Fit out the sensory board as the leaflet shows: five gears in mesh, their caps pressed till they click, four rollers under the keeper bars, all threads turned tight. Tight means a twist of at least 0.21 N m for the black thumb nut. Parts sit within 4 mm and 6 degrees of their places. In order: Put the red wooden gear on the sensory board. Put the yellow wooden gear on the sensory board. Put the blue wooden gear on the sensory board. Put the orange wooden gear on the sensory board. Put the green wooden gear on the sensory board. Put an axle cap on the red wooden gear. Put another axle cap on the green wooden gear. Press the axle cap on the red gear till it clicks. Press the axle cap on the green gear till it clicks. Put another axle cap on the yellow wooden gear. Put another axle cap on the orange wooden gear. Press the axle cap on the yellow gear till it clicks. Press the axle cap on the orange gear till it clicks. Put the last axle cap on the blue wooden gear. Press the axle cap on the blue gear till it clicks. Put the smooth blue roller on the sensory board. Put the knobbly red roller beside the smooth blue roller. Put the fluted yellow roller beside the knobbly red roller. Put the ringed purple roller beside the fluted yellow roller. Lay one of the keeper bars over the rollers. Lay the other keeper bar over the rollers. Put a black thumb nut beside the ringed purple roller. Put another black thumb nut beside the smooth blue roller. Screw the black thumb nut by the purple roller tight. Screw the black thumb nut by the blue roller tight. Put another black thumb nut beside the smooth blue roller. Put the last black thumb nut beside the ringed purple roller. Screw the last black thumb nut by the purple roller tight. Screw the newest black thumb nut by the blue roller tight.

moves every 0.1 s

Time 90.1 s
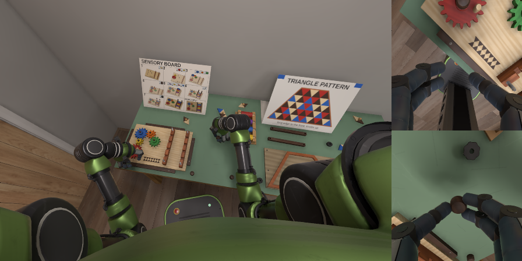C561 R524683347501600500575500433013t500485645i512516646m488513646e550651252 L423674310500600500587500550031t500525645i512477646m488476647e445651231

R417500500500477501500
R416500501500478501500
R417500500500479501500
R417500500500480501500
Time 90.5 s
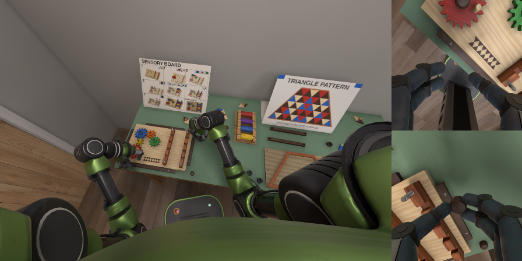C561 R496683347501600501589499454013t500485645i512516645m488513646e548651262 L423674310500600500587500550031t500525645i512477646m488476647e445651231

R417500500500481502500
R416500501500482502500
R416500501500484501500
R417500501500486501500
